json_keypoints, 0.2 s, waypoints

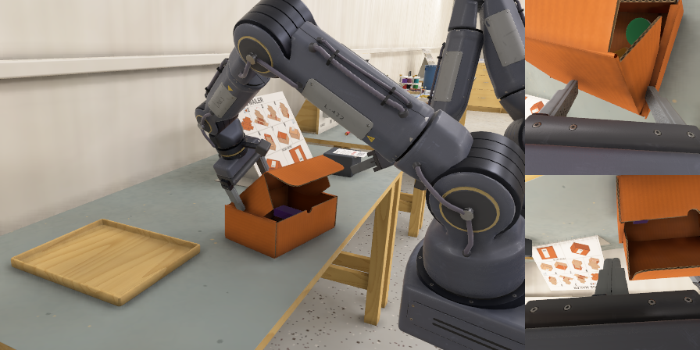R 422 -138 163, 86 -1 -52, 1 100 0, 0. L 570 77 124, 0 -51 -86, 0 86 -51, 94. Base. Camera -93 817 462, 62 -73 -29, -75 -66 2
{"right": {"points": [319.4, -136.5, 224.8, 422.0, -147.8, 162.7, 422.2, -127.8, 162.7]}, "left": {"points": [569.8, 138.2, 227.0, 570.0, 125.9, 94.6, 570.0, 27.7, 153.2]}, "base": [0.0, 0.0, 0.000]}

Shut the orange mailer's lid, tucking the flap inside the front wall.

{"right": {"points": [307.3, -108.6, 272.8, 405.5, -118.1, 203.9, 405.6, -98.1, 204.1]}, "left": {"points": [569.1, 139.2, 222.2, 569.5, 126.7, 89.6, 569.1, 27.6, 149.4]}, "base": [-0.1, 0.0, 0.000]}
